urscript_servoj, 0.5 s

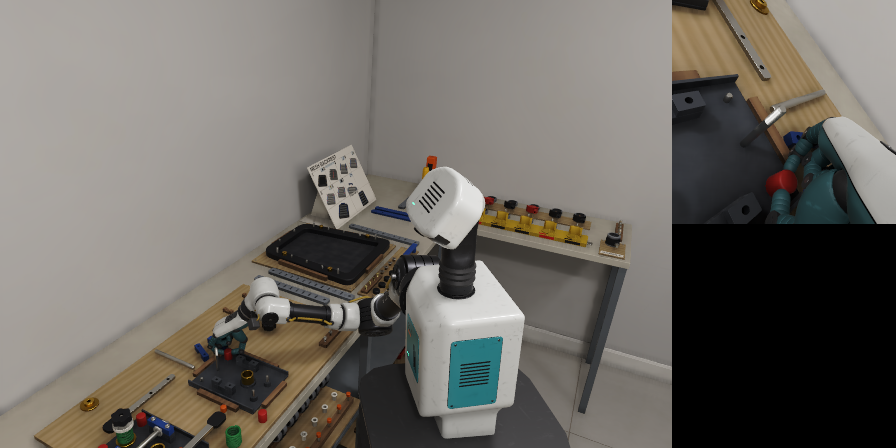R joints 8 40 108 31 -72 17, 482 -408 827, 1 -1 -100, 100 -9 2, 8, tips 18 31 106, 18 63 107, 7 45 62, -10 43 56, -22 42 50. Torso joints 300. Base. Camera 338 784 1773, -12 -90 -42, -99 12 2
servoj([0.1338, 0.6967, 1.8923, 0.5366, -1.2502, 0.2977])
rq_move(233)
set_thumb([0.018, 0.031, 0.106])
set_index([0.018, 0.063, 0.107])
set_middle([0.007, 0.045, 0.062])
set_ring([-0.010, 0.043, 0.056])
set_little([-0.022, 0.042, 0.050])
set_torso([0.300])
set_base([0.000, 0.000, 0.0000])

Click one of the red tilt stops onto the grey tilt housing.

servoj([0.1408, 0.6830, 1.8638, 0.5422, -1.2524, 0.2808])
rq_move(255)
set_thumb([0.021, 0.056, 0.090])
set_index([0.024, 0.037, 0.090])
set_torso([0.299])
set_base([0.000, 0.000, -0.0002])
